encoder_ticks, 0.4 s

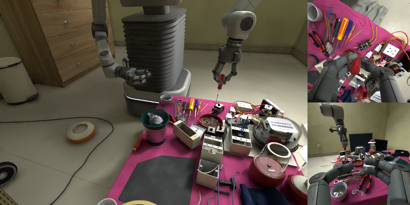R joints 16 21 -35 106 108 -43 -12, 439 89 446, 17 98 0, 98 -17 0, 21, tips 0 -20 129, 12 18 130, -12 19 130. L joints 34 105 -69 138 39 -33 0, 377 423 437, 6 -9 -99, -44 89 -11, 4, tips 0 10 145, 12 -11 145, -12 -11 146. Torso joints 11. Camera 1080 348 750, -79 -29 -55, -32 95 -4
2231,2289,1653,3249,3274,1562,1907,21,0,-20,129,12,18,130,-12,19,130,2438,3240,1264,3616,2495,1673,2042,4,0,10,145,12,-11,145,-12,-11,146,11

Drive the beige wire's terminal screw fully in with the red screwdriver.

2231,2289,1653,3247,3274,1561,1907,22,0,-20,129,12,18,130,-12,19,130,2532,3215,1141,3636,2344,1604,2721,0,0,-15,130,12,10,135,-12,11,135,11
